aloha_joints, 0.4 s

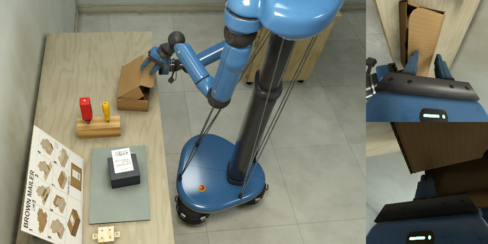R joints -28 -18 86 -126 -29 135, 479 -103 110, 99 9 -7, -8 99 6, 2. L joints -44 -1 115 -27 -91 -43, 446 3 183, 56 9 -82, 81 13 57, 42. Torso joints 835. Base. Camera 184 1304 1463, 3 -62 -78, -99 -14 7
[-0.770, -0.024, 1.999, -0.476, -1.581, -0.742, 0.44, -0.486, -0.319, 1.496, -2.202, -0.501, 2.357, 0.02, 0.835, 0.000, 0.000, 0.000]

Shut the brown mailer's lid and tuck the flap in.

[-0.771, -0.025, 1.998, -0.479, -1.580, -0.739, 0.45, -0.487, -0.321, 1.500, -2.198, -0.500, 2.352, 0.19, 0.835, 0.000, 0.000, 0.000]
